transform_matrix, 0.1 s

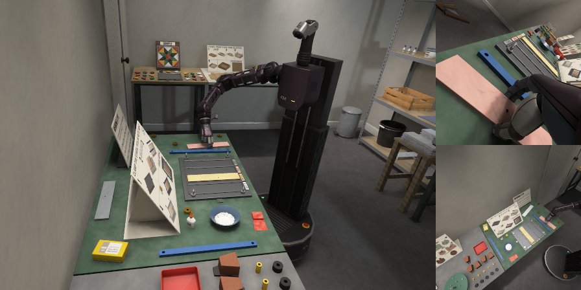R 435 -261 13, -1 0 -100, 44 90 0, 44, tips 13 11 105, 20 68 105, 6 68 105, -8 34 52, -17 33 47. Base. Camera 1399 818 765, -62 -64 -46, -74 67 7
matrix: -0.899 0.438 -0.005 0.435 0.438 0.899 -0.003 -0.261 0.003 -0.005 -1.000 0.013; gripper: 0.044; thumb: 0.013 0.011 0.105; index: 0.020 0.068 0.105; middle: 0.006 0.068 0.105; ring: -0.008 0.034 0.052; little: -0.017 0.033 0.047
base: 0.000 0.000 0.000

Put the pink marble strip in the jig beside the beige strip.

matrix: -0.899 0.439 -0.003 0.437 0.439 0.899 -0.003 -0.258 0.001 -0.004 -1.000 0.045; gripper: 0.029; thumb: 0.016 0.044 0.095; index: 0.018 0.049 0.102; middle: 0.005 0.050 0.101; ring: -0.008 0.034 0.051; little: -0.017 0.033 0.046
